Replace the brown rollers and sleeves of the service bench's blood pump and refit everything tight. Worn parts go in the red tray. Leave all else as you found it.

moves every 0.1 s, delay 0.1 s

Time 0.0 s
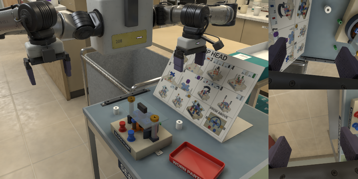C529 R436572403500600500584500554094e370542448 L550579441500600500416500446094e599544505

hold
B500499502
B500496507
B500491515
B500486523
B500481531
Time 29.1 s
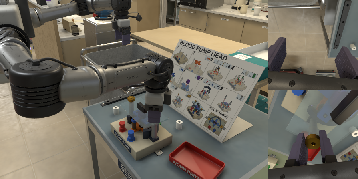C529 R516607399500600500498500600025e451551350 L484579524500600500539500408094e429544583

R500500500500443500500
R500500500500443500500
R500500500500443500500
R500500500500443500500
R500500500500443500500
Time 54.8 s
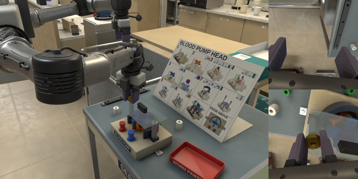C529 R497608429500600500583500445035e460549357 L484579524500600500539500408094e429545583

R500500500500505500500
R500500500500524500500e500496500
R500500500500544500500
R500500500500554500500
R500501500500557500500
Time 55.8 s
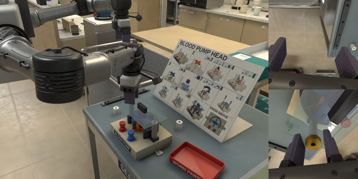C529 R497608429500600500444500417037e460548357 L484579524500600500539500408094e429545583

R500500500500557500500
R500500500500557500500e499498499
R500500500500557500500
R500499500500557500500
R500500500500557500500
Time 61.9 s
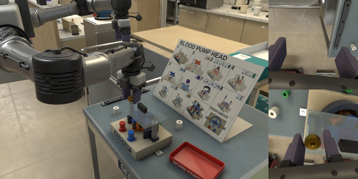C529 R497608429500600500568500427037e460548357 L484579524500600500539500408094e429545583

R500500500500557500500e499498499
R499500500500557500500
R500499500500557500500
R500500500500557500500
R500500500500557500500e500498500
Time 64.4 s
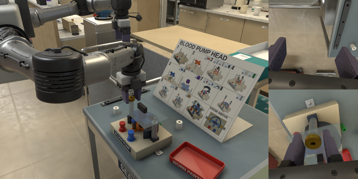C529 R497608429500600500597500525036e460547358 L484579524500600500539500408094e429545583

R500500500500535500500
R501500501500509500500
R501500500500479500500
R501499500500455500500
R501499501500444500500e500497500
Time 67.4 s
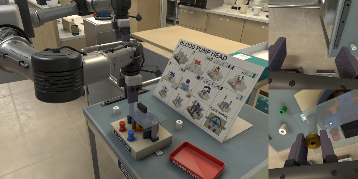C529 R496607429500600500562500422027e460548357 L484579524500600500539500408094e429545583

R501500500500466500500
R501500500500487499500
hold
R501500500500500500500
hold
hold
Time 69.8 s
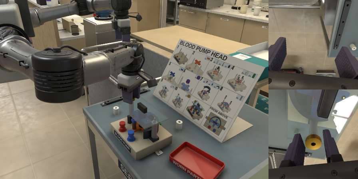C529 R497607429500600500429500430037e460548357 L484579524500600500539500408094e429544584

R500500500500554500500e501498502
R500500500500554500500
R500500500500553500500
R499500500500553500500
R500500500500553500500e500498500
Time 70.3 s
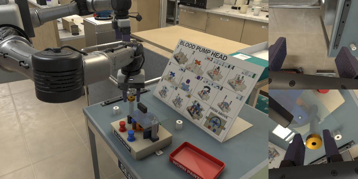C529 R497607429500600500404500529037e460548357 L484579524500600500539500408094e429545583

R500500500500554500500
R500500500500553500500
R500500500500553500500
R500500500501553500500e500498501
R500500500501553500500
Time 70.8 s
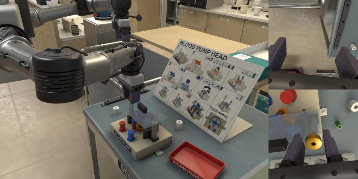C529 R497607429500600500462500592037e460548357 L484579524500600500539500408094e429545583

R500500500500553500500
R500500500500554500500
R500500500500554500463e500499500
R500500500500553500500
R500500500500550500500
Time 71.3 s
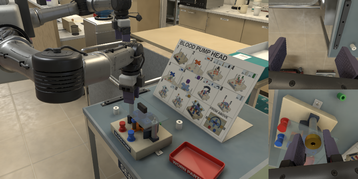C529 R497607429500600500555500584037e460548358 L484579524500600500539500408094e429545583

R500500500500532500500
R500500500500509500500
R500500500500480500500
R500500500500459500500e499497499
R500500500500449500500
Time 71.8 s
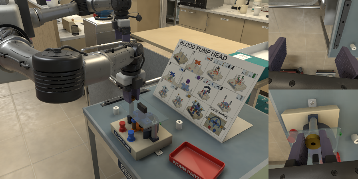C529 R497607429500600500569500573025e460548357 L484579524500600500539500408094e429545583

R500500500500447500500
R500500500500446500500
R500500500500446500500e500499500
R500500500500447500500
R500500500500447500500
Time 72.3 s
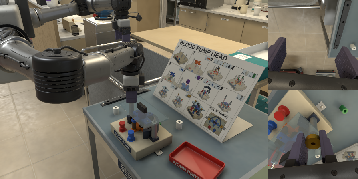C529 R497607429500600500479500598025e460548357 L484579524500600500539500408094e429544583

R500500500500447500500
R500500499500447500500e500498501
R500500499500447500500
R500500499500446500500
R500500499499446500500
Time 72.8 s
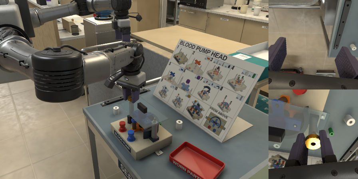C529 R497607430500600500407500538025e460548357 L484579524500600500539500408094e429545584

R501500499499447500500e501499501
R501500499500447500500
R501500499500447500500
R501500499499447500500e500498500
R501500499500447500500
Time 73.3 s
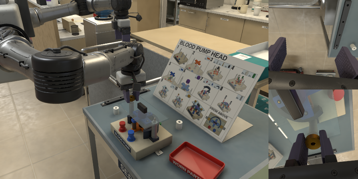C529 R497607430500600500422500437025e460548357 L484579524500600500539500408094e429545583

R501499499500447500500
R501498499500447500500
R501498499500446499500e500497501
R501497500500446499500
R501496500500447500500
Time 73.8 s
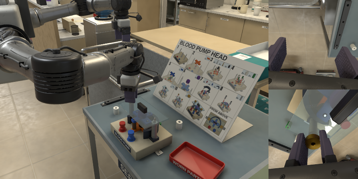C529 R497607429500600500499500400025e460547357 L484579524500600500539500408094e429545583

R501495500500447500500
R501495500500447499500
R500499500500450500500
R500500500500468500500e500498500
R501500500500488500500
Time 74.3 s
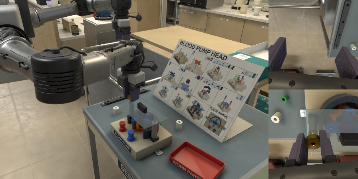C529 R497606429500600500579500438025e460548357 L484579524500600500539500408094e429545583

hold
hold
hold
hold
R502488500
R504479501
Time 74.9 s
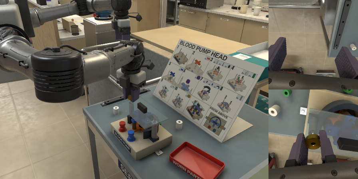C529 R497604429500600500581500442025e460547357 L484579524500600500539500408094e429545583

R512485503500505500500
R520497505500511500500
R526507506500515500500
R529511507500517500500
R529513506500518500500e515497517
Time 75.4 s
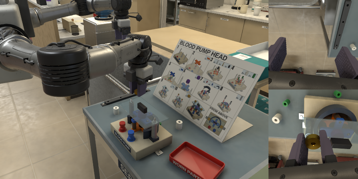C529 R508603432499600500568500427025e465546363 L484579524500600500539500408094e429545583

R528514506500518499500e515497518
R526516506500518499500
R524520506500517500500
R522523505500518500500
R522524505500518499500
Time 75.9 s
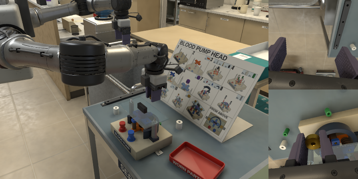C529 R520612435499600500544500410025e473547372 L484579524500600500539500408094e429545583

R521524505500518499500
R521524505500518500500
R521524505500517500500
R520525505500517499500e511508519
R515527503500516499500e509509516
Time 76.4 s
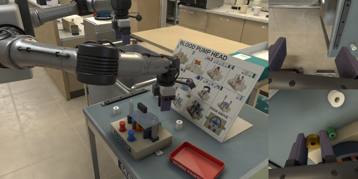C529 R532626438500600500509500400025e479552382 L484579524500600500539500408094e429545583

R509528502500514500500e506511512
R504526501500508500500e505512509
R501521500e503509506
R500511500
hold
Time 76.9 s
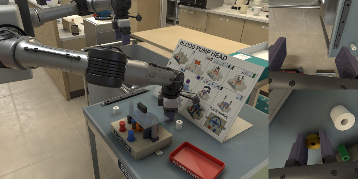C529 R535638439500600500496500400025e482557387 L484579524500600500539500408094e429545583

hold
hold
hold
R500500500500500500517
hold
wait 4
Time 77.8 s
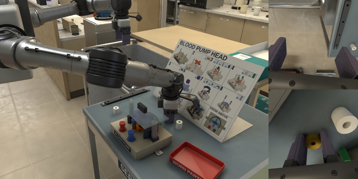C529 R535638439500600500496500400037e482557387 L484579524500600500539500408094e429545583

hold
hold
R500492499500501500500
R500479499500502500500
R498470498500506500488
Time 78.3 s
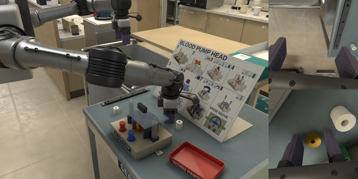C529 R535632438500600500494500400042e481555386 L484579524500600500539500408094e429545583

R494467495500512500500
R489467491500516500500
R486469488500517500500
R484470487500518501500e486486479
R483470486500518501500e485487479
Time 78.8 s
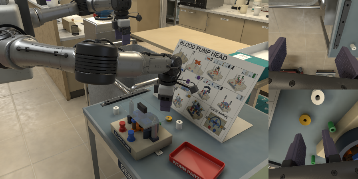C529 R529617433500600500468500405030e475548376 L484579524500600500539500408094e429545583

R483471486500518500500e484488479
R482473484500517500500
R480475483500517501500
R478478481500518501500
R476481480500518500500
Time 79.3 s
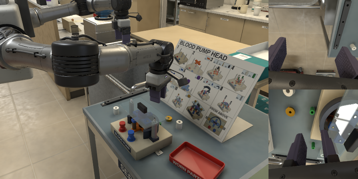C529 R518602424500600500436500423030e466544364 L485579524500600500539500408094e429545584

R476482479500518500500
R476484480500517501500
R478487482500517501500
R484500486500514500500
R491520492500509500500
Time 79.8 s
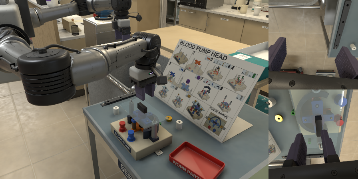C529 R507598414501600500417501445030e454547352 L484579524500600500539500408094e429545584

R496531497499504501500
R499529500
R501519500500500500500
hold
hold
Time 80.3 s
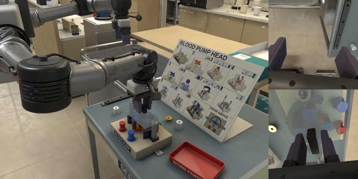C529 R507608414500600500416500446030e454550352 L484579524500600500539500408094e429545583

R500500500
hold
R500500500500500500470
hold
hold
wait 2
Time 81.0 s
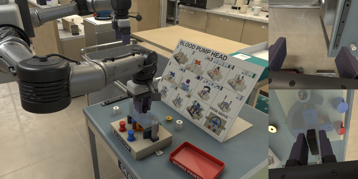C529 R507608414500600500416500446015e454550352 L484579524500600500539500408094e429545583

hold
hold
hold
R500492500e499494500
R500477501
R502472507
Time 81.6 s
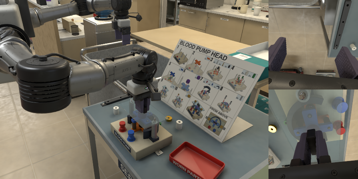C529 R506606414500600500416500446013e454548352 L484579524500600500539500408094e429545583

R504480518
R506493533
R508504546
R510514551
R510522551
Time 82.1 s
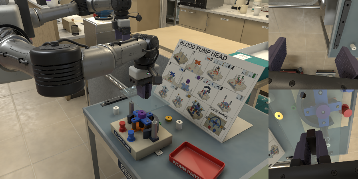C529 R510602432500600499416500446013e466543364 L484579524500600500539500408094e429545583

R509527549e531498540
R508531547e529501542
R508534545e527507543
R508537542e524510543
R508539537
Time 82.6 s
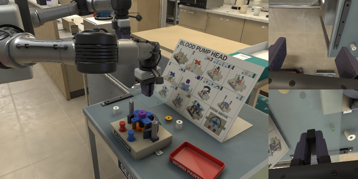C529 R514618457500600500416499446013e481545387 L484579524500600500539500408094e429545583

R506542529
R504539519
R502531508
R501519501
R501508498
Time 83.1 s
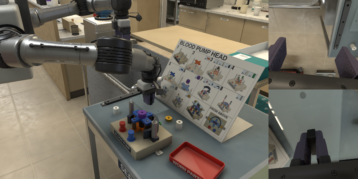C529 R515635466500600500416500446013e486554398 L484579524500600500539500408094e429545583

hold
hold
R500500500
R500500500500499500519
hold
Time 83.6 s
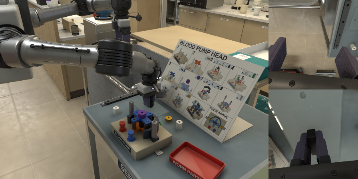C529 R516636465500600500416500446013e486554398 L484579524500600500539500408094e429545583

R500500500500500500500
hold
hold
hold
R500492499
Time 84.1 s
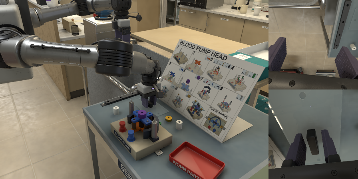C529 R516636465500600500416500446032e486554398 L484579524500600500539500408094e429545583

R500479499
R500472497500504500507e497484493
R499476494500511500500e496485491
R497482488500516500500e494489486
R496487482500519500500e492492481
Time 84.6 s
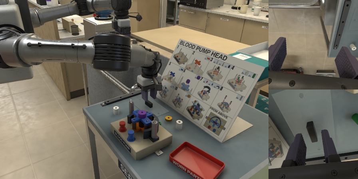C529 R515625463500600500409500458032e484548393 L485579524500600500539500408094e429545583

R496489478500519500500
R496489478500519500500
R496490478500519500500
R496490478500519500500
R496490477500518500500
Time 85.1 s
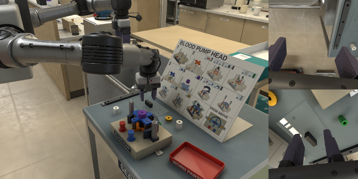C529 R513620451501600500400501492039e479546382 L484579524500600500539500408094e429545584

R495490477500518501500
R495489478500519500500
R496489478500519500500e486495480
R496490477500519500500
R496490477500519500500
